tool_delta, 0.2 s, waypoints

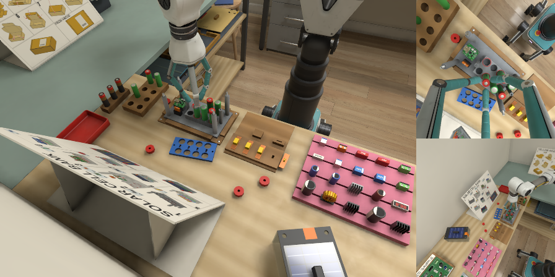R -71 496 517, 0 100 0, 95 0 -31, 24, tips 0 -18 199, 16 9 200, -16 9 199. Base. Camera 1409, -5 79 61, 100 7 0

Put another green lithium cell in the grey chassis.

R524460473500500527504t500498500i502501500m498501500 B500500500
